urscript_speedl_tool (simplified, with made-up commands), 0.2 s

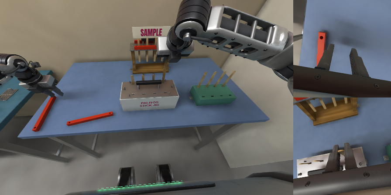R 84 211 392, -5 77 64, 100 0 7, 11. L -488 393 354, -2 99 17, 99 0 13, 36. Base. Head -4 50. Camera 444, 0 76 64, 100 0 0

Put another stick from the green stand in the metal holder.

right: speedl(in_tool([-0.017, 0.001, 0.020, 0.00, 0.00, 0.00]), a=5)
right: rq_move(255)
left: speedl(in_tool([0.000, 0.000, 0.000, 0.00, 0.00, 0.00]), a=5)
left: rq_move(172)
set_base([0.000, 0.000, 0.00])
set_head([0.00, 0.00])
